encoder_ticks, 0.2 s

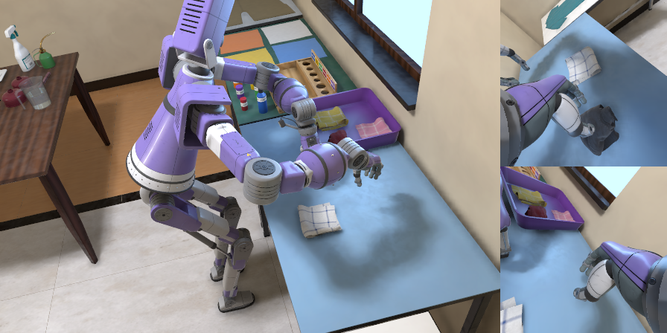R joints 98 81 -83 101 95 -41 -16, 506 -363 895, 3 1 -100, 87 50 3, 37, tips 15 21 124, 21 73 125, 4 73 125, -13 73 122. L joints 95 1 -86 89 68 -68 -6, 389 -174 834, 2 22 -98, 2 98 22, 47, tips 15 -16 124, 21 -78 125, 4 -78 125, -13 -78 121. Torso joints 406. Base. Camera -12 -1253 1876, 13 74 -66, 95 -28 -13
3168,2975,1108,3192,3125,1585,1869,37,15,21,124,21,73,125,4,73,125,-13,73,122,3126,2064,1067,3063,2822,1272,1984,47,15,-16,124,21,-78,125,4,-78,125,-13,-78,121,406,0,0,2048

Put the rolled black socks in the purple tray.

3168,2975,1108,3192,3126,1585,1869,37,15,21,124,21,73,125,4,73,125,-13,73,122,3127,2032,1050,3031,2809,1262,1983,48,15,-16,124,21,-78,125,4,-79,125,-13,-79,121,406,0,0,2048
